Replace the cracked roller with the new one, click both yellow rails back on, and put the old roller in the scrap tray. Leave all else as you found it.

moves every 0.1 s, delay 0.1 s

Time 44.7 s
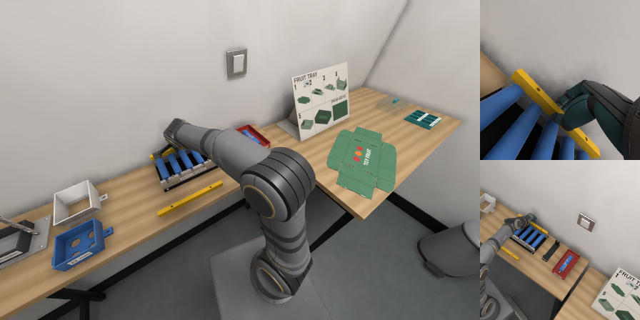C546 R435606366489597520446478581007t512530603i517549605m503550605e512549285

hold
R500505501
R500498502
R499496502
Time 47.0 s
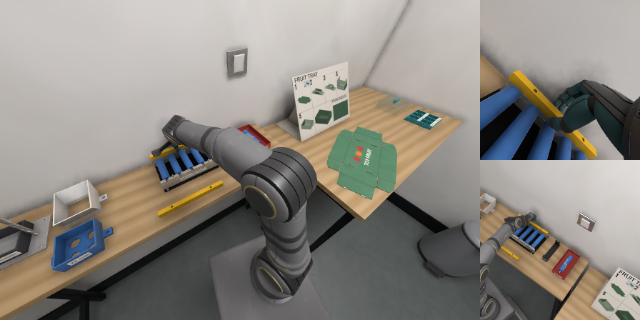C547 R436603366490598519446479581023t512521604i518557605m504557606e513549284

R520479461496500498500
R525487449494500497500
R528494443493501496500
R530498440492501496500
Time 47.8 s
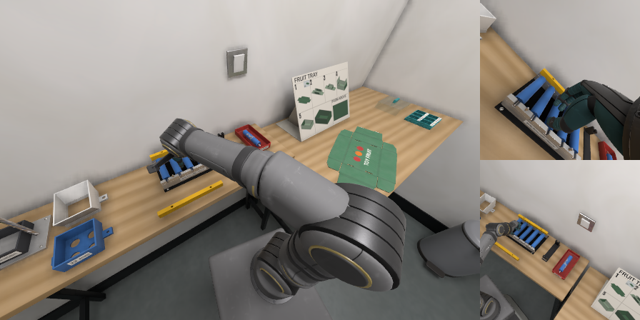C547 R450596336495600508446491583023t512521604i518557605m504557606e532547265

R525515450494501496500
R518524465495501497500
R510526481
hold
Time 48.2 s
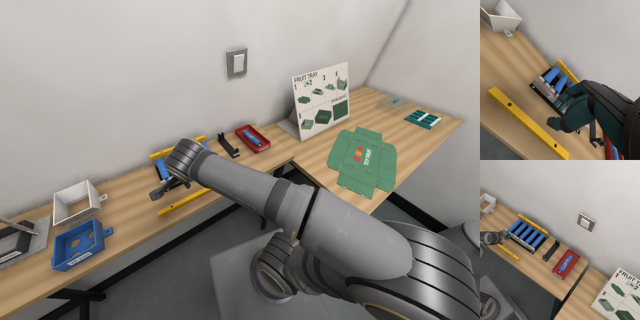C547 R458600319499600502446498584023t512521604i518557605m504557606e541550256

R502509498
hold
hold
hold
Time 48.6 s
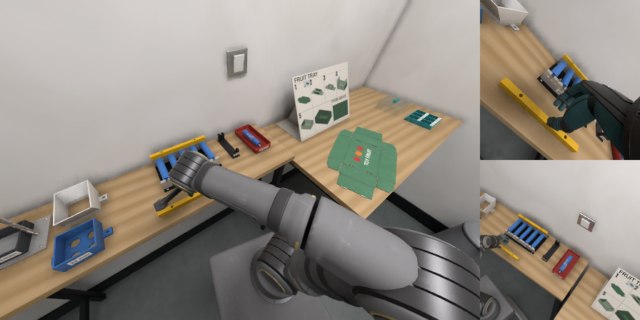C547 R460604317500600500446500584023t512521604i518557605m504557606e542551255

R500512501
R500523501
R500530501500499500500
R500527501
R501519501
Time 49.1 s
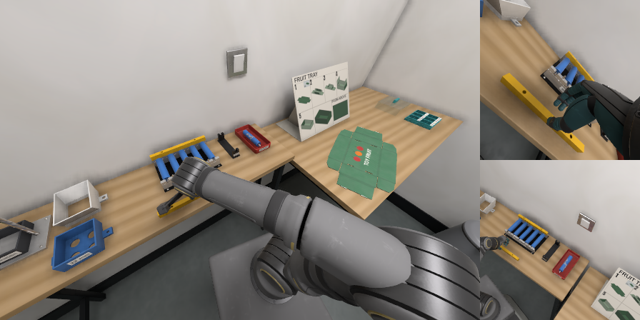C547 R459610317500600500446500584023t512521604i518557605m504557606e542551255

hold
hold
hold
hold
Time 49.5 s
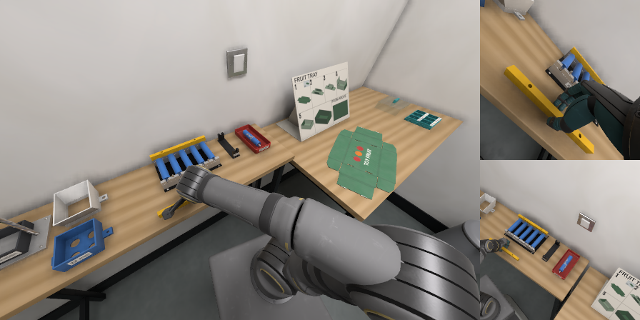C547 R460614317500600500445500584023t512521604i518557605m504557606e541550255

Rt500503500i500497500m499496499
Rt500505500i500495500m499494499
Ri500494500
Rt500504500i500494500m500495500
Rt500504500i500494500m500496500
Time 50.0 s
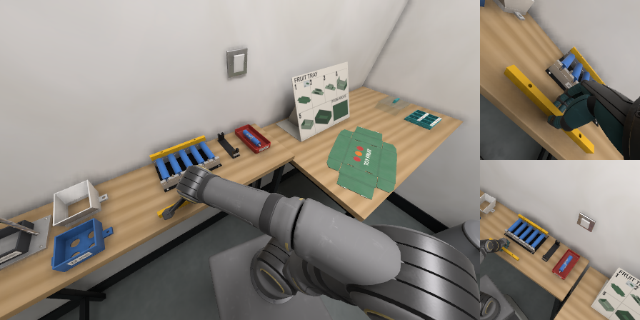C547 R460614317500600500445500584016t512525604i518553606m503553605e541550255

Rt500499500i500497500m500495500
Rt501504499i499497499m500500499
R500500500t501511496i499494497m501499498
Rt502518494i499491496m501497498
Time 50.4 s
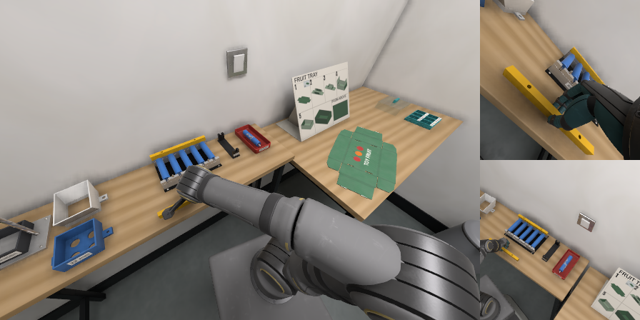C547 R460614317500600500445500584012t512525605i518549606m503549605e541550255

Ri499490496
Rt502515495m500495498
hold
hold
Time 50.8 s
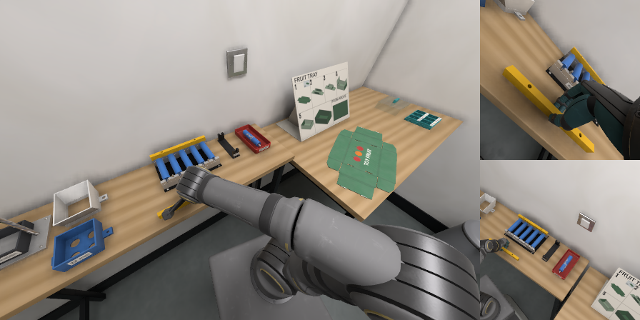C547 R460614317500600500445500584009t512528604i517549605m504550605e541550255

R500488501
R500475501e506501502
R500457503
R499448507
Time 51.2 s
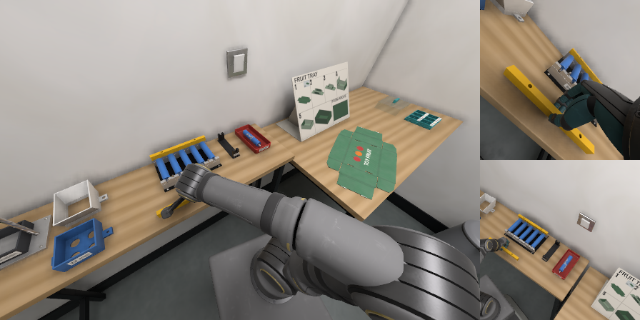C547 R459612317500600500445500584009t512528604i517549605m504550605e542550255

R497454523500501500500
R494468541
R491484556500501500500
R490494561
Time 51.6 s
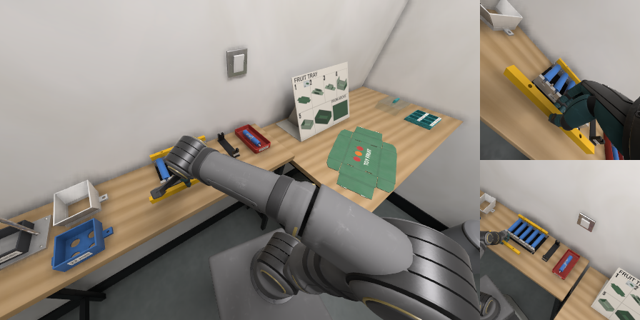C547 R458597322500600500446500584009t512528604i517549605m504550605e540550258

R492505553501501501500
R494512540
R497514524
R498510512
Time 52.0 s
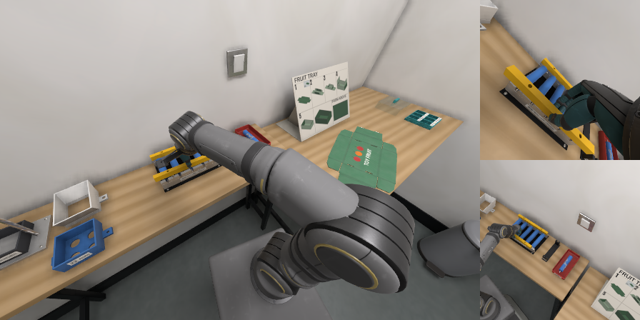C547 R456597339500600500446500584009t512528604i517549605m504550605e531547267

hold
hold
hold
hold
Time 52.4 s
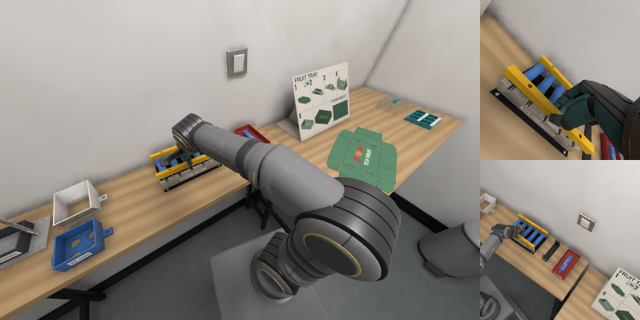C547 R455600342499600501446499584009t512528604i517549605m504550605e529547268

R501502501500499500500
R501504501500498500500
R501504501
R500504500
R500504500
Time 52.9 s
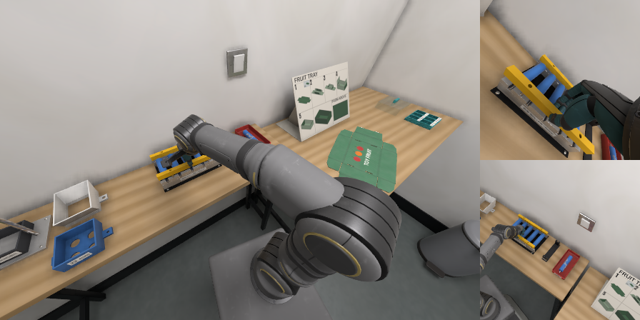C547 R455601342499600501445499584009t512528604i517549605m504550605e530547268

R500506500
R500508501
R501510501
R501508501
